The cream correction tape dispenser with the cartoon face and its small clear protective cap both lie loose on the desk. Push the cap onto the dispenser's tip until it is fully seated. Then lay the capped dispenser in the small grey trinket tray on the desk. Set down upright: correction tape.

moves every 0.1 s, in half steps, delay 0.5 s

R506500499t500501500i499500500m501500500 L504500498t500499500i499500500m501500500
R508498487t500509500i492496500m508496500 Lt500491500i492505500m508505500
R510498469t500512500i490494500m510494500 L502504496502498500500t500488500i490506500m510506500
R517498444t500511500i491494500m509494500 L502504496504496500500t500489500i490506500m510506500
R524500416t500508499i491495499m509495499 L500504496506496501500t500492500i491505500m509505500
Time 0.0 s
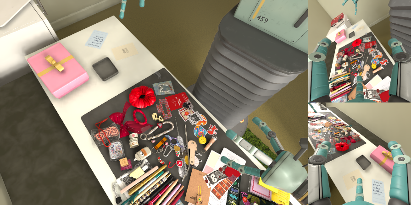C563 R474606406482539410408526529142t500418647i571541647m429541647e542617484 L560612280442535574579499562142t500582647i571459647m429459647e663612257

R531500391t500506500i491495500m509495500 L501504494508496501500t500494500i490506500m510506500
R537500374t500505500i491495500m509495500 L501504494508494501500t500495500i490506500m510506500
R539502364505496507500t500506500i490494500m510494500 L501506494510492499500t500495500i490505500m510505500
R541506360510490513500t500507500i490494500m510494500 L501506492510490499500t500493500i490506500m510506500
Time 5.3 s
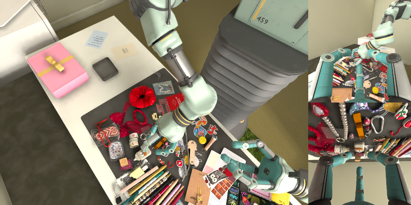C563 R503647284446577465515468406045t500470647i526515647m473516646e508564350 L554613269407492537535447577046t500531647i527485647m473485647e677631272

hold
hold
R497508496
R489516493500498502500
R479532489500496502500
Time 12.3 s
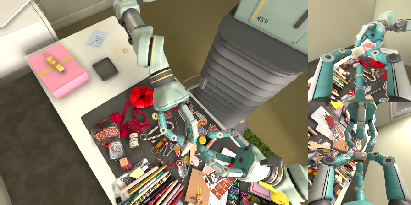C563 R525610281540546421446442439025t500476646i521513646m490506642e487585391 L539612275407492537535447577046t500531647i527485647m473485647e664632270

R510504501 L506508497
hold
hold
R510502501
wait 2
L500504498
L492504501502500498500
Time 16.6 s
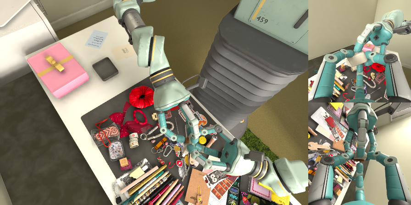C563 R526610281541546421446442439030t500473646i525515647m489507641e487585391 L530611279407494536533443575031t500523645i521489645m479489645e657631269

hold
Rm499501500
hold
hold
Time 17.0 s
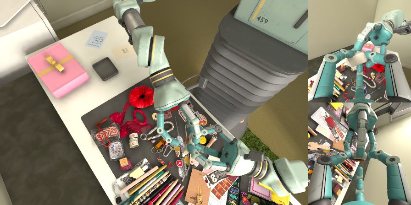C563 R526610281541546421446442439050t500467646i529517647m473516646e487585392 L530611279407494536533443575031t500523645i521488645m479489645e657631269

R508502501 L504504497
R505498507 L509504495
R502494514 L515506492
R497488524 L525506489
R494484532 L532506488
R494484530502498500500 L532506488
R497488524 L526506487
R502494514
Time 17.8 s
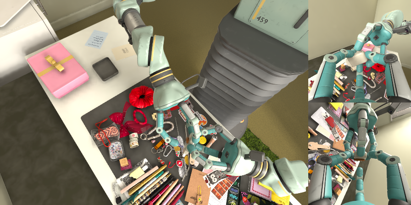C563 R525610282541546421446442439051t500467646i529517647m471517646e487585392 L530611279407494536533443575031t500523645i521488645m479488645e657631269

L509506493
hold
hold
hold
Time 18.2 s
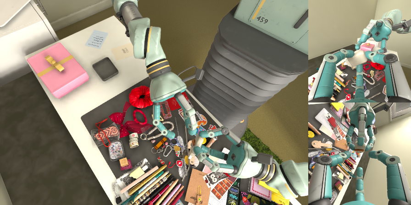C563 R523607287541546421446443439051t500467646i529517647m471517646e486584396 L534611277407494536533443575031t500523645i521488645m479488645e661631269

R507504507502504496500t500504500i496498500m503498500 L504506500498500500500
R506508517507508491500t500511500i489494500m510494500 L504506502494500499500
R502514532512512483500t500511500i489494500 L505508505488502499500
R499518544517516478500t500503499i495497498m504497499 L507508507484504498500
R495522556521520472500t500513495i483490492m516490493 L509510509480504498500
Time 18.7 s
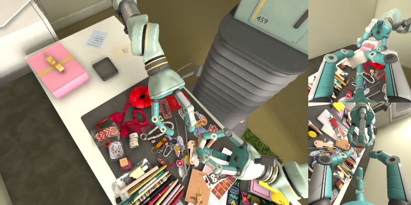C563 R522607288541546421446443438051t500467646i529517647m471517646e486583398 L536612276407494536533443575031t500523645i521488645m479488645e662631269

R497524562524522469500t500503499i496497498m504498499 L509512513478504497500t500473486i464518474
R496526566524524467500t500513496i485491493m515492493 L510512513474506499500
R496526566526524467500t500496503i506503504m495503504 L510512515472506499500
R494526566526524467500t500503499i496498499m505497498 L510514515470508496500
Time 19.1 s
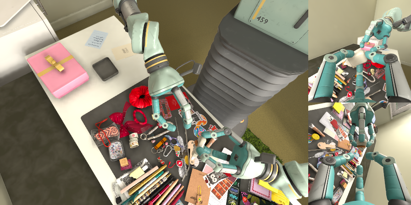C563 R522608291541547421440448439031t500477646i520512647m479512646e485583400 L536612277407496537533446577031t500523645i521488645m479488645e663630269

R496526566526524467500t500493503i509505505m492505505 L510514517468506496500
R496528566526524467500t500496502 L512514516468506496500
R494528568526524467500m493504503 L512512518470506496500
R494526568526524465500 L512514516470508496500t500474486m537518474
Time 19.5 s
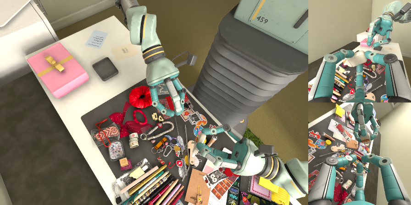C563 R519612301539549422425468442009t500485643i509505642m490506642e485584410 L537613280408502540535456583031t500522645i521488645m479488645e664628267

R494526566526526465500 L510512515470508496500
R496526566526526465500 L510514515468508496500
R494526566526526465500 L512512516468506496500
R496528566526526465500 L512514518470506496500
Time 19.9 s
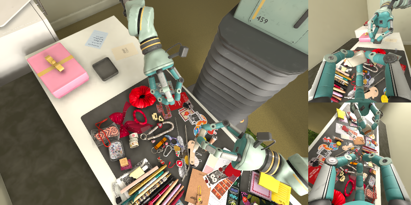C563 R517616313538553424414491450022t500480646i516509646m484509646e485584421 L538615284410511542537471588031t500522645i521488645m479488645e665624265

R494526566529526463500 L512514518470506498500
R494526564529526463500 L512514518470508498500
R494526566529526463500 L512512516468508498500
R494526564526524465500 L512512516468508496500
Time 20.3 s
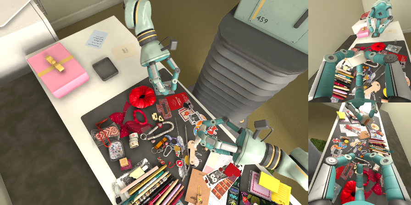C563 R514620324538555426408515464026t500479647i518510647m482511647e487584432 L539617287412520542540486590031t500522645i521488645m479488645e665620262

R492528566526524465500 L510512517470508496500
R492526566526524465500 L510512519470508496500
R492526566526526465500 L510512519470508496500
R492526566526526467500 L512512520468506496500
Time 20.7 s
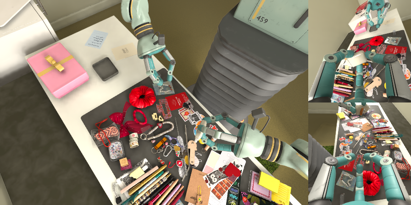C563 R512624336539558429409537480026t500479647i518510647m482511647e490583442 L541619290413529541543502590031t500522645i521488645m479488645e666617260

R490528565528526467500 L512512518468506496500
R490526565528526467500 L512512520470508498500
R490526565528524465500 L512512520470508498500
R490526565526524465500 L512512520470508496500i463518473m537517473
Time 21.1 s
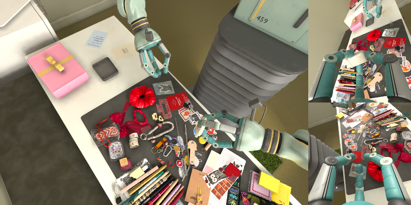C563 R510628347542560431417556499026t500479647i518510647m482511647e494581452 L542620294416538538547517587031t500522645i521488645m479488645e665613258

R490528565526524465500 L510512519470506496500
R490532565526524467500 L510512517470506496500
R495540560526524467500 L510512515474506497500
R501558544521520472500 L510510513478506497500
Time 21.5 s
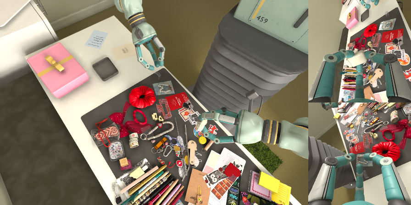C563 R507632358543561434430569519026t500479647i518510647m482511647e498578460 L543622297418546534550531581031t500522645i521488645m479488645e664611257

R509574523517514480500 L509510511482504498500
R513574506 L507508507486504498500
R513562493 L505508505490504499500
R513538491 L504506500494502499500
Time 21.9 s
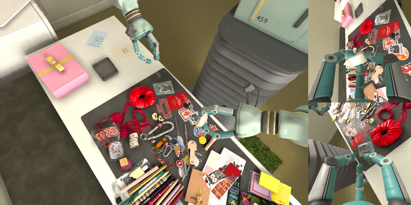C563 R504637370546562436450577538026t500479647i518510647m482511647e502575466 L544623301420553528554543572031t500522645i521488645m479488645e662610257

R509518493502500500500
L504504498
hold
hold
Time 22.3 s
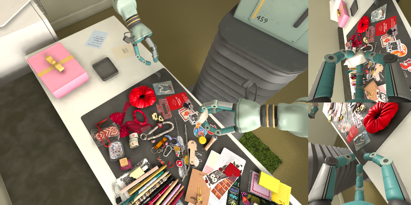C563 R505647374549561437462579548026t500479647i518510647m482511647e503576467 L545624303421556524556550566031t500522645i521488645m479488645e659610256

Lt500475487m538517473
R509506495
R513512490502500500500
R518520482
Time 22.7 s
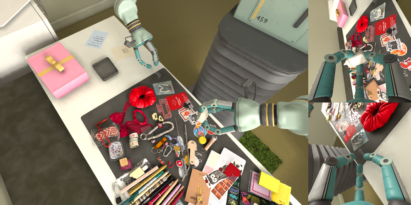C563 R505650373549561437462579548026t500479647i518510647m482511647e502578465 L545625303421557523556551565031t500522645i521488645m479488645e659610256

R525530473504500500500
R526534471
R525534473
R521528478
R518522484
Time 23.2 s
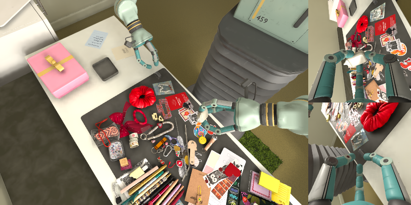C563 R505651373548561437462579548026t500479647i518510647m482511647e501578465 L545625303421557523556551565031t500522645i521488645m479488645e659610256

R516516488
hold
hold
hold
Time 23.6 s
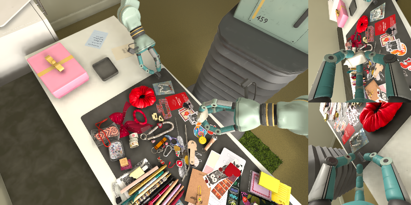C563 R508655370548562438463579549026t500479647i518510647m482511647e499582461 L545625303421557523556551565031t500522645i521488645m479488645e659610256

hold
hold
hold
R504500497 Lt500476487i462518472
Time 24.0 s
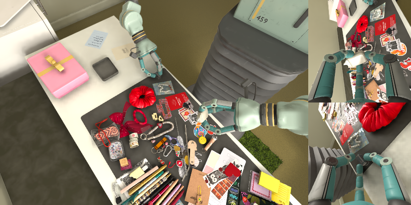C563 R510659367548562438462579549026t500479647i518510647m482511647e498584459 L545625303421557523556551565031t500522645i521488645m479488645e659610256

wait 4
Rt500505500i496498500m504497500
hold
Rt500505500i496498500m504497500
Rt500505500i495497500m505497500
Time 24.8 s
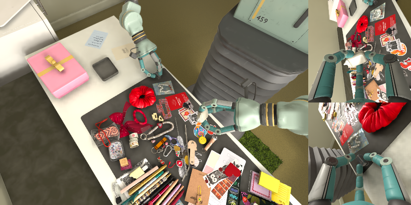C563 R510659367548562438462579549026t500479647i518510647m482511647e498584459 L545625303421557523556551565031t500522645i521488645m479488645e659610256

Rt500501499i499499499m502499499
Rt500507496i490494494m511495494
Rt500514492i481489487m520490487
Rt500520489i474486481m526486481
Rt500524484i467483473m532483473
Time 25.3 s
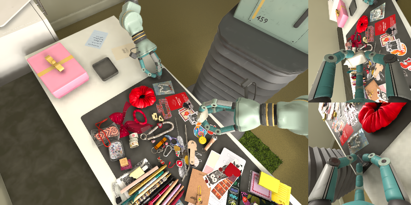C563 R510659367548562438462579549017t500484647i514508647m485508647e498584459 L545625303421557523556551565031t500522645i521488645m479488645e659610256

Rt500523484i466483472m533483472
Ri467484472
Rt500521485
Ri466484472m533483472
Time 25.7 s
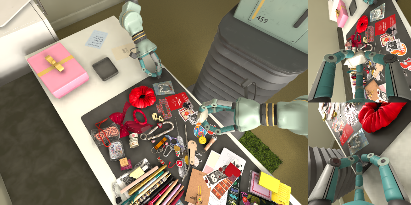C563 R510659367548562438462579549010t500489645i513505645m488506645e498584459 L545625303421557523556551565031t500522645i521488645m479488645e659610256

Rt500522485i466484471m534483471
R506500497 Lt500476488i461517472m538518472
R504486497
R501470494
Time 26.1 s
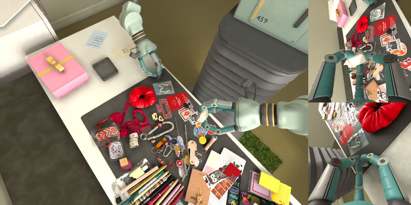C563 R510659367548562438462579549007t500491643i512505645m488505645e498584459 L545625303421557523556551565031t500522645i521488645m479488645e659610256

R495446487502500500500
R495430477506504499500
R500424452513510491500e491484491
R509432429520518484500
R517446407527524479500 L503506494500502500500
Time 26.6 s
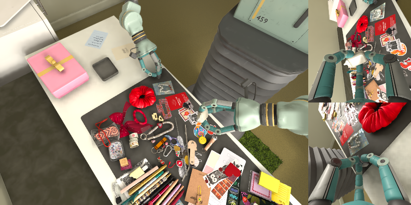C563 R510658367548562438463579549007t500491643i512505645m488505645e498584459 L545625303421557523556551565031t500522645i521488645m479488645e659610256

R522460400529528477500t500521486i465485471m534484471 L503508492
R524466398531528476500 L501510490498504500500
R524468400531528476500 L501510490498504500500
R524470400531530478500 L501510490498506500500
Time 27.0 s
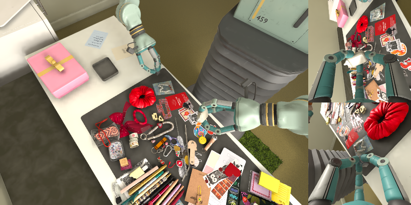C563 R508648364547562438464578551007t500491643i512505645m488505645e498581460 L545625304421557523556551565031t500522645i521488645m479488645e659610256

R522470400531530478500 L501512490498508500500
R524470400531530478500e478492419 L499512488498508498500
R524470400529530477500i465485471m535485471 L498514484496510498500
R524472400529530477500 L498516484496510498500
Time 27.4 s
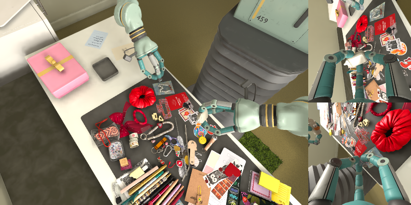C563 R510640349547565441482573566007t500491643i512505645m488505645e492582448 L545625303422557524557551564031t500522645i521488645m479488645e659609256

R522472400529530477500 L498518482496512498500t500477488i461518471m539517471
R522470400529530477500 L498518484496512498500
R522470400529530477500 L498518482496510498500
R522470400529530477500 L498516484496510500500
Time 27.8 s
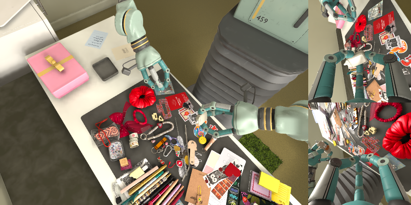C563 R513635333547569445503561579007t500491643i512505645m488505645e487582431 L545627302423558526560552561031t500522645i521488645m479488645e659609256

R522470402529528475500i464486470m535485470 L498516486496510500500
R522470402529528475500 L499514488
R524472404529528477500 L499512488498508498500
R530480417527526479500t500520487 L501512490498506498500
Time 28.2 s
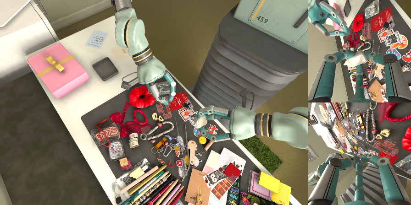C563 R515630316547572449524546586007t500491643i512505645m488506645e484579412 L544629299426560529564552556031t500522645i521488645m479488645e659607255

R538490436522522483500 L501510490498506498500
R542502467516516488500 L501510494
R539510491 L501506494498504500500
R530512504
